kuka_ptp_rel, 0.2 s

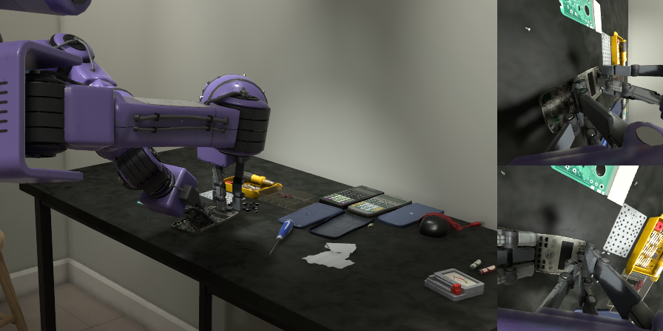R joints 111 34 -72 69 -102 77 -44, 716 77 30, 15 12 -98, 96 22 17, 9. L joints 116 49 -104 120 -152 91 -144, 626 56 19, 75 19 -63, 61 16 77, 0. Torso joints 307. Camera -440 -1233 616, 66 70 -28, 73 -68 2

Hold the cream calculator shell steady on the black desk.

R: PTP_REL {A1 0.96, A2 -1.43, A3 -1.56, A4 -0.81, A5 -1.46, A6 1.32, A7 0.84}
R: GRIP(0.0)
L: PTP_REL {A1 -0.01, A2 0.06, A3 -0.01, A4 0.01, A5 -0.02, A6 -0.05, A7 0.00}
L: GRIP(0.4)
